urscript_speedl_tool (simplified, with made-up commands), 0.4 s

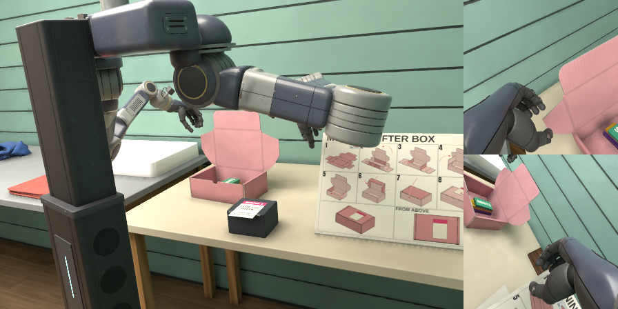R 200 270 1128, 22 93 30, -8 -29 96, 30, tips 15 24 125, 21 69 125, 4 69 126, -13 70 121, -27 72 109. L -170 286 1585, 38 92 -4, -66 24 -71, 35, tips 15 -22 124, 21 -72 125, 4 -72 125, -12 -72 121, -27 -74 109. Base. Camera 532, -2 25 97, 100 8 0

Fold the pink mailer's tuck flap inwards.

right: speedl(in_tool([0.111, 0.193, -0.057, 0.01, 0.02, 0.31]), a=5)
right: rq_move(176)
right: set_thumb([0.000, 0.000, 0.000])
right: set_index([0.000, 0.000, 0.000])
right: set_middle([0.000, 0.000, 0.000])
right: set_ring([0.000, 0.000, 0.000])
right: set_little([0.000, 0.000, 0.000])
left: speedl(in_tool([-0.011, -0.071, -0.012, 0.11, -0.01, -0.50]), a=5)
left: rq_move(162)
left: set_thumb([0.000, 0.000, 0.000])
left: set_index([0.000, 0.000, 0.000])
left: set_middle([0.000, 0.000, 0.000])
left: set_ring([0.000, 0.000, 0.000])
left: set_little([0.000, 0.000, 0.000])
set_base([0.000, 0.000, 0.000])
